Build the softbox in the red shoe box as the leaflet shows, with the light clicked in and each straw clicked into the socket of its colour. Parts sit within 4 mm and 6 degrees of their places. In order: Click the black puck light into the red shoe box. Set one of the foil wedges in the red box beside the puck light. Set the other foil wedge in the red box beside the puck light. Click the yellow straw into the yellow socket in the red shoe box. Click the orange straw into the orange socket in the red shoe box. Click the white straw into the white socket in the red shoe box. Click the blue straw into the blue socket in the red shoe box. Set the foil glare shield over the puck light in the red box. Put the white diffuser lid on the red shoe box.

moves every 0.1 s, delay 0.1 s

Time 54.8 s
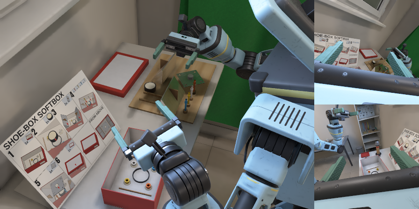C544 R507662473457507410410498543110e592704525 L483635382451506587584476549110e532705322

B499537496
B498536496
B498535497
B499534497
B499532497
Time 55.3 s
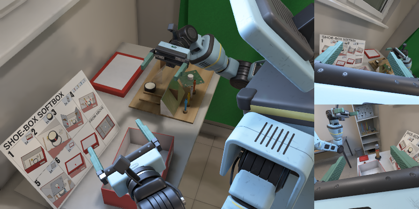C544 R497662457456507410410498544110e583704508 L473635367452506588585476548110e520705307

B499531496
B499530497
B499528497
B499526498
B499524498
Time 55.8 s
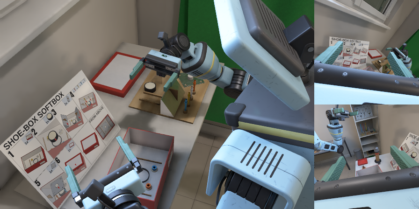C544 R489662445455507411411498545110e576704495 L463635355453506588585476547110e510705294

B499521498
B499519498
B499518498
B499516498
B500513498
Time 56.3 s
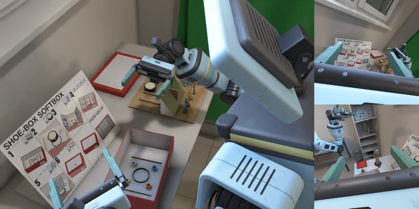C544 R484662437454507411411498546110e571704487 L458635347454506589585476546110e504705286

B500511499
B500509499
B500506500
B500504500
hold
